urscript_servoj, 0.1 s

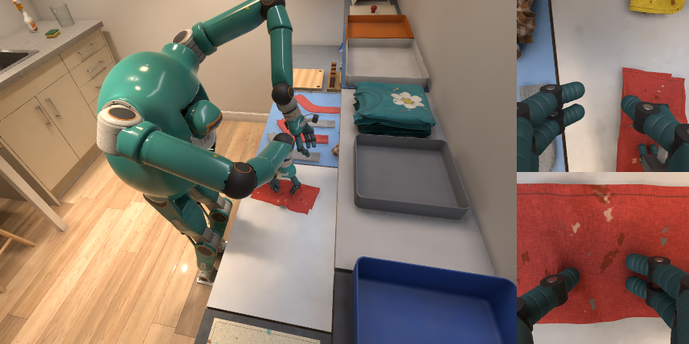R joints 78 24 -87 87 -107 73 91, 405 4 18, 1 0 -100, -99 16 -1, 42, tips 0 -29 146, 12 29 146, -12 30 146. L joints 117 43 -122 113 -113 43 6, 484 89 165, 42 -7 -91, -16 -99 0, 32, tips 0 25 146, 12 -24 146, -12 -24 147. Torso joints 484. Base. Camera 526 -729 877, -20 67 -71, 97 22 -7
servoj([1.3598, 0.4248, -1.5196, 1.5163, -1.8703, 1.2692, 1.5852]) # right
rq_move(171) # right
set_thumb([0.000, -0.029, 0.146]) # right
set_index([0.012, 0.029, 0.146]) # right
set_middle([-0.012, 0.030, 0.146]) # right
servoj([2.0507, 0.7581, -2.1364, 1.9692, -1.9773, 0.7423, 0.1088]) # left
rq_move(189) # left
set_thumb([0.000, 0.025, 0.146]) # left
set_index([0.012, -0.024, 0.146]) # left
set_middle([-0.012, -0.024, 0.147]) # left
set_torso([0.484])
set_base([0.000, 0.000, 0.0000])

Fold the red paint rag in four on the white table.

servoj([1.3586, 0.4208, -1.5202, 1.5066, -1.8707, 1.2667, 1.5798]) # right
rq_move(173) # right
set_thumb([0.000, -0.027, 0.145]) # right
set_index([0.012, 0.028, 0.146]) # right
set_middle([-0.012, 0.028, 0.146]) # right
rq_move(190) # left
set_index([0.012, -0.025, 0.147]) # left
set_base([0.000, 0.000, -0.0002])
